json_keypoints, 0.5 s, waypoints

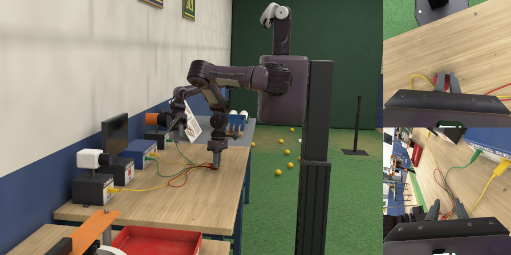R 519 -162 137, -19 76 -62, 56 -44 -70, 36. L 318 -77 37, 1 2 -100, 40 92 3, 11. Base. Camera 106 1804 558, 17 -97 -18, -98 -18 2
{"right": {"points": [541.3, -253.2, 211.8, 503.1, -149.8, 156.8, 534.1, -174.1, 117.6]}, "left": {"points": [316.4, -80.2, 156.7, 323.9, -63.2, 37.1, 311.6, -91.4, 36.3]}, "base": [0.0, 0.0, 0.000]}

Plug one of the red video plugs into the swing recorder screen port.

{"right": {"points": [540.7, -213.7, 212.2, 502.6, -110.3, 157.3, 533.6, -134.5, 118.1]}, "left": {"points": [328.0, -78.4, 175.9, 358.1, -55.7, 61.6, 342.8, -67.7, 56.9]}}
